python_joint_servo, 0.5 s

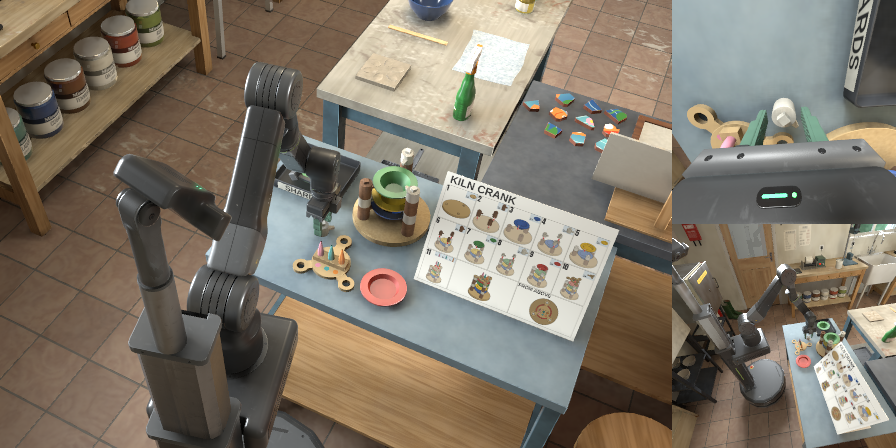R joints 5 55 91 0 33 -81, 536 -104 33, 0 0 -100, 97 -23 0, 48. Torso joints 520. Base. Camera -767 -372 1531, 65 12 -75, 21 -98 3
arm.servo_j([0.081, 0.967, 1.593, -0.002, 0.584, -1.416])
arm.gripper.move(0.048)
torso.move(0.520)
base.move(0.000, 0.000, 0.000)

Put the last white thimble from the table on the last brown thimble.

arm.servo_j([0.080, 0.984, 1.593, -0.005, 0.562, -1.413])
arm.gripper.move(0.008)
